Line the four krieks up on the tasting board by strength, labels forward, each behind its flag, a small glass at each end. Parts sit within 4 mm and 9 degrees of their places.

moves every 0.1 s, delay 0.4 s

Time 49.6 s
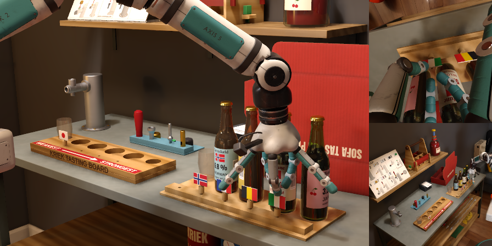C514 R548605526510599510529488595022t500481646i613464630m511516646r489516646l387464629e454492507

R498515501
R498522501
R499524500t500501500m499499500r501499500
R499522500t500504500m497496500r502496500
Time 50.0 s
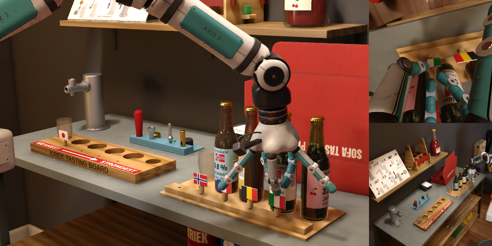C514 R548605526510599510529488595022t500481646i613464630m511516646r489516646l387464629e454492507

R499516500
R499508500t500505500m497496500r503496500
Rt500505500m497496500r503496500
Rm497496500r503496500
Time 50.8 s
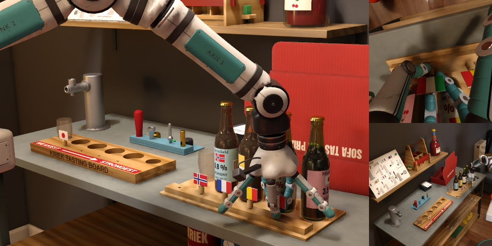C514 R548619527510599510529488595012t500487647i613464630m508511647r492512647l387464629e458499508

R499486499i494502505l506502505
R498474499t500511494i494502505l506502505
R492469498i494502505l506502505
R485471497500500499500i494502505l506502505
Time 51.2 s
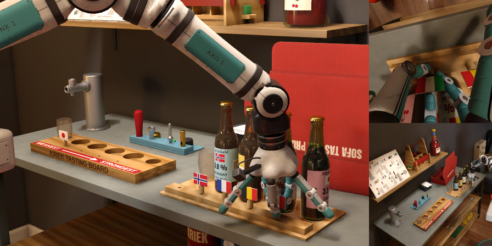C514 R548619527510599510529488595010t500487647i611464631m508510646r492510647l389464631e458499508

R474477501499500496500t500510494i494502504l506502504
R463483509499500494500
R454489518499500493500
R451493525500500493500i496501503r506492495l504501502
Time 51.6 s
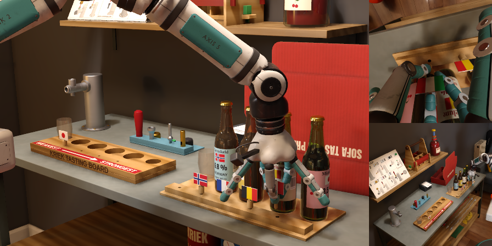C514 R546609526510599510529487595009t500488646i604466637m508510646r492510646l396466637e455493507

R451496529500500493500i494502503l505502503
R452497530501501493500i495501503l505502503
R453497531502501495500i499500500l505502502
R455497532503500497500i498500501
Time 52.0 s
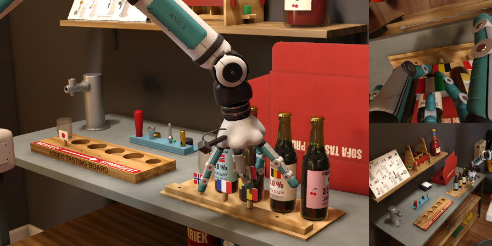C514 R530603531519598509527486595009t500488646i599468640m508510646r492510646l402468641e443478508

R456498534503499500500
R457499535503499501500l502501501
R459499536503500502500
R460499537504500503500
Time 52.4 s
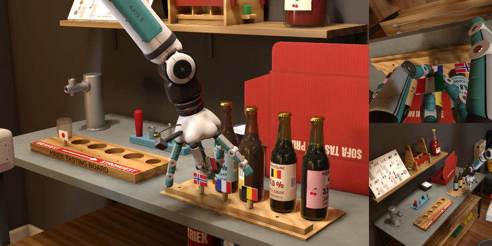C514 R510602544528595511527481595009t500488646i594469643m508510646r492510646l408470644e429468513

R461499539504500503500
R463500540503499503500
R464500542503499503500
R466500543503499503500
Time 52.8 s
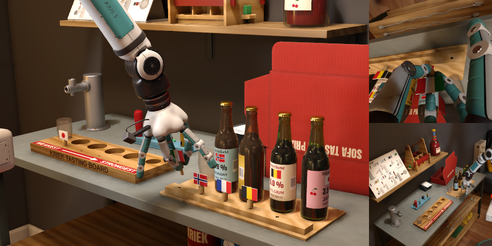C514 R490601561527595515527477594009t500488646i592470644m508510646r492510646l410471645e418463519

R468500544502500504500
R469501545501500506500
R470502546499499507500
R472502547497499507500
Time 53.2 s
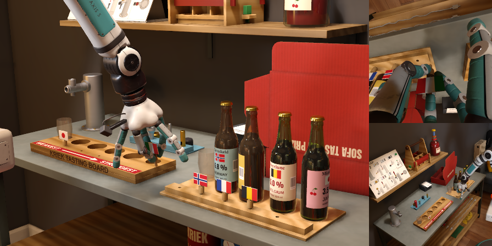C514 R476602577523595519527475593009t500488646i592470644m508510646r492510646l411471645e414462523

R473502547495500506500
R474504547495500506500
R476507547495500505500
R478510543495500504500
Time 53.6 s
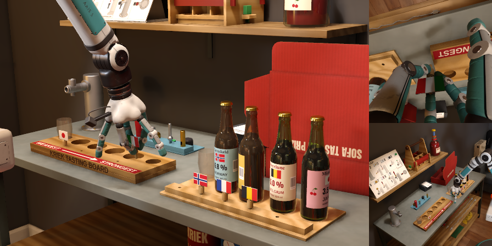C514 R463603597516597518529478593009t500488646i592470644m508510646r492510646l411471645e411464532

R484513531496500502500
R490513518
R496508507
hold
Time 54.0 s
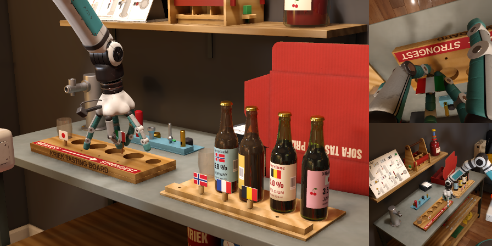C514 R451605617508599509530489595009t500488646i592470644m508510646r492510646l411471645e409472545

hold
hold
hold
hold
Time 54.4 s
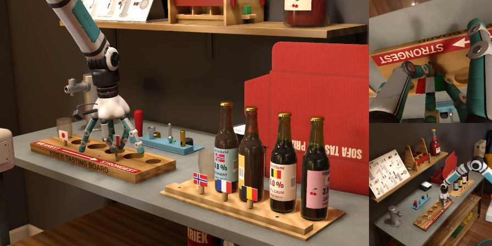C514 R447610624507600506530492595009t500488646i592470644m508510646r492510646l411471645e409478553

R501499498
R502499498
R502499498
hold
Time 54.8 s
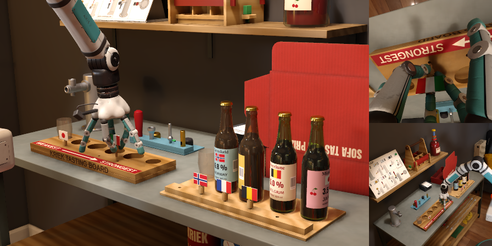C514 R447610624507599507530491595009t500488646i592470644m508510646r492510646l411471645e409478553

hold
R501503499
R502506499
R501507499
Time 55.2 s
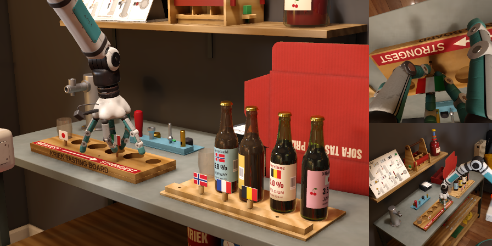C514 R448610624507599507530491595009t500488646i592470644m508510646r492510646l411471645e409478553

R500506499
R500505499
R501504499
hold
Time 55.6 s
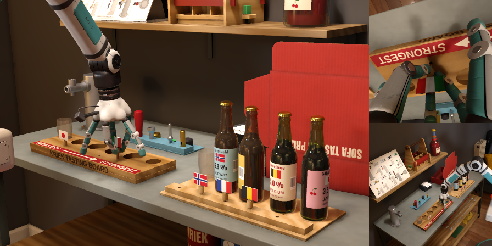C514 R448612624507600507530491595009t500488646i592470644m508510646r492510646l411471645e410479553

hold
hold
R500503498
R500507498t500508496m496495497r505493496
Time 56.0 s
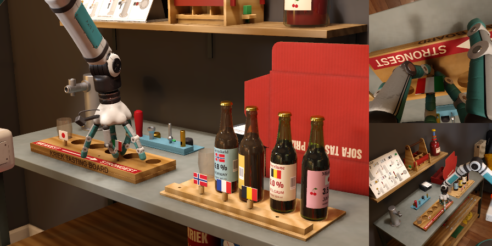C514 R448614624507600507530491595009t500488646i592470644m508510646r492510647l411471645e410480555

R500508499t500503499m498498499r502498499
R500505499t500499500m500501500r500501500
R500502499m500501500
Rm501501500r499501500
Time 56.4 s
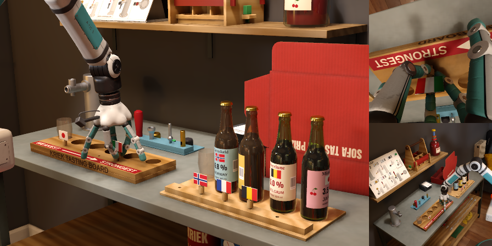C514 R448615624507599507530491595009t500488646i592470644m508510646r492510647l411471645e410481555

Rt500499500
Rt500497500m502502500r498502500
Rt500492500i507498496m504506500r496505500l492497496
Rt500489500i512496492m505507500r495506500l485495491
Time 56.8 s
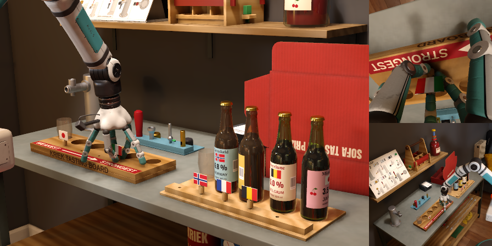C514 R448617624507599507530491595012t500486646i592470644m508512647r492512647l411471645e411482556

Rt500489500i512496492m504505500r496505500l484495490
Rt500491500i511497492l486495490
Rt500494501i511497492l490496492
R501497498t500496501l493497494
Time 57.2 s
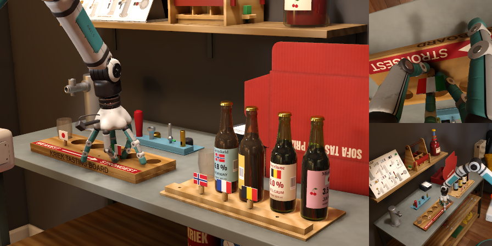C514 R448618624507599507530491595020t500483646i595469643m511515646r490514647l407470643e411482556

R501486498i505498495
R501474498t500498501i502499498m499499500r501498500l497499498
R502466497t500504500m497497500r502497500
R506466493501500500500
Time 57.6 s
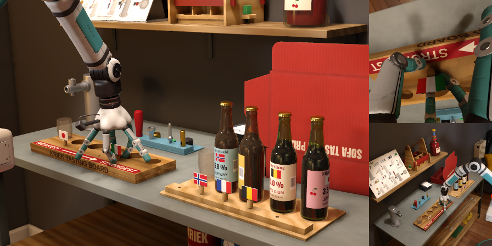C514 R448617624507600507530491595032t500474646i609465633m514518646r487518647l391464632e411482556

R516473482503500498500t500505500m498498500
R526481470506500496500t500505500
R533488462507499495500t500504500
R537493458507499493500t500501500m500499500r501499500
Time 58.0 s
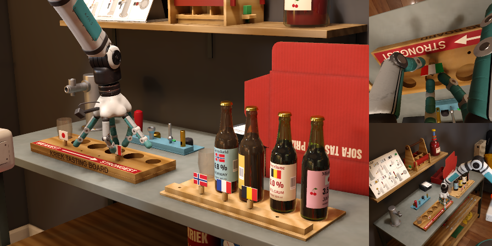C514 R449607623507599507530491595030t500473647i611464631m512517647r488517647l388463630e409477552

R538496457507500493500t500503498i499500501m498496498r503497498l499500499
R538497457506500493500t500501500i500500499m500499500r501500500l498500498
R538497457502499494500t500502499m499499499r501499499
R537497457499500495500t500505498i499501501m498497498r502497498l500500499
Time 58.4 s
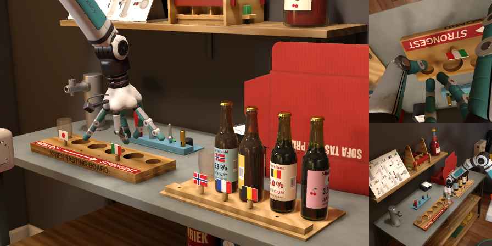C514 R461600611513598516529481594024t500479646i612463630m511516647r488516647l389464631e410469541

R538497457498500496500t500509496i497501503m495494496r504493496l503501503
R537498457497500497500t500508496i495502504m495494496r504493496l506502505
R537498457497500497500i494502505l506502505
R537497457496500497500t500494504i505498496m504506503r496506503l496498496
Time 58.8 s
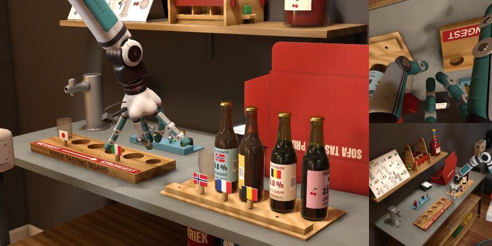C514 R477599593521595522526473593020t500480646i610464632m510514646r490514646l390464632e414465531

R537497456496500497500m505507504
R537497457496500498500i505498496l495498496
R537498457494500500500i504499496m502503502l496499497
R537498457492500502500i503499497l496499497
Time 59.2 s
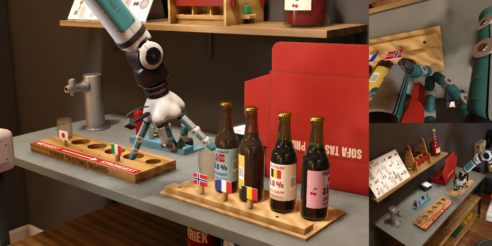C514 R494598576526595519524475594006t500489642i604466637m507508642r493508643l396466637e419465524

R538499458492501504500t500499500i503499497l496499496
R539501460492501504500
R540507466493500504500
R539512473494500504500
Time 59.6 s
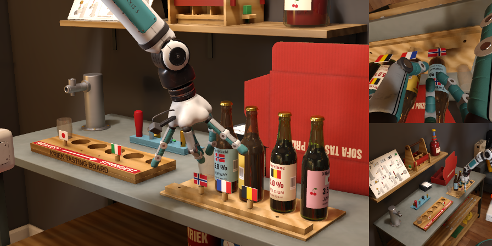C514 R510597557526596512524482595021t500482646i610464632m511515646r489515646l391464632e426467518

R529516483496500503500
R517516491
R506510497
hold
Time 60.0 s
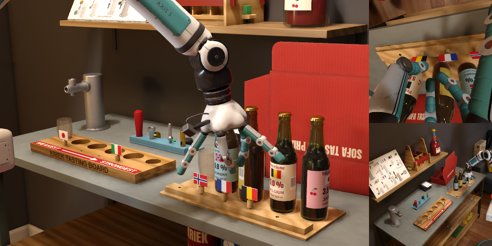C514 R527599542520598502525493597022t500481646i613463629m511515647r489515646l387463629e437474515

hold
hold
R499499500
hold
